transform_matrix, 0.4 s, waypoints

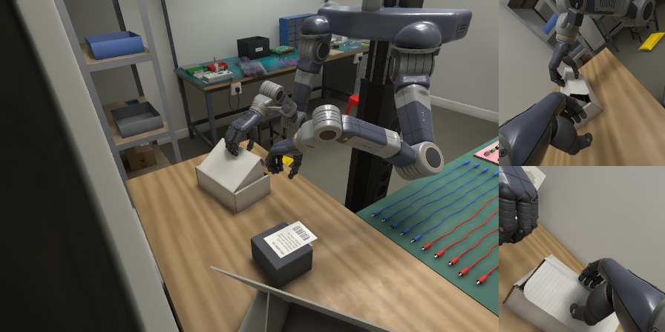R 543 -54 139, 33 7 -94, 92 20 34, 45, tips 14 17 124, 21 77 125, 4 77 125, -12 77 121, -27 78 109. L 503 137 139, 10 -8 -99, -16 98 -9, 28, tips 15 -25 124, 21 -68 125, 4 -68 125, -13 -69 121, -28 -71 109. Base. Camera 956 724 637, -41 -74 -54, -84 53 -7
right matrix: -0.209 0.921 0.330 0.543 0.978 0.198 0.068 -0.054 -0.002 0.337 -0.942 0.139; gripper: 0.045; thumb: 0.014 0.017 0.124; index: 0.021 0.077 0.125; middle: 0.004 0.077 0.125; ring: -0.012 0.077 0.121; little: -0.027 0.078 0.109
left matrix: -0.982 -0.161 0.103 0.503 -0.169 0.983 -0.076 0.137 -0.089 -0.092 -0.992 0.139; gripper: 0.028; thumb: 0.015 -0.025 0.124; index: 0.021 -0.068 0.125; middle: 0.004 -0.068 0.125; ring: -0.013 -0.069 0.121; little: -0.028 -0.071 0.109
base: 0.000 0.000 0.000

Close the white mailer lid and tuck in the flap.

right matrix: -0.210 0.919 0.334 0.543 0.978 0.197 0.073 -0.054 0.002 0.341 -0.940 0.137; gripper: 0.029; thumb: 0.016 0.025 0.124; index: 0.021 0.074 0.125; middle: 0.004 0.075 0.125; ring: -0.012 0.072 0.121; little: -0.027 0.073 0.109
left matrix: -0.982 -0.161 0.103 0.504 -0.169 0.983 -0.076 0.138 -0.089 -0.092 -0.992 0.138; gripper: 0.034; thumb: 0.015 -0.021 0.124; index: 0.021 -0.072 0.125; middle: 0.004 -0.073 0.125; ring: -0.013 -0.073 0.121; little: -0.028 -0.075 0.109
